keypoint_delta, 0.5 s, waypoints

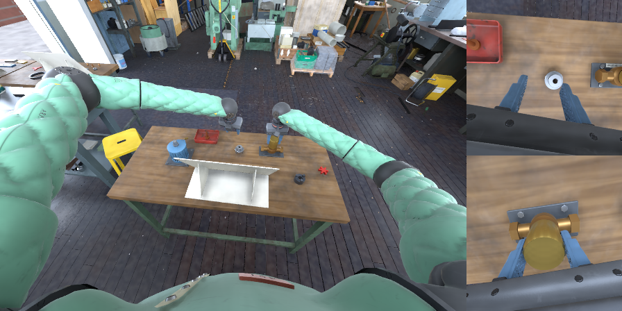R 235 694 702, 0 100 0, -100 0 2, 53. L -2 621 713, 11 93 34, 96 0 -29, 52. Head -3 49. Camera 1636, 0 76 65, 100 0 0

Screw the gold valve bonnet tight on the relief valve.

R500501501456500445544500552 L500500500
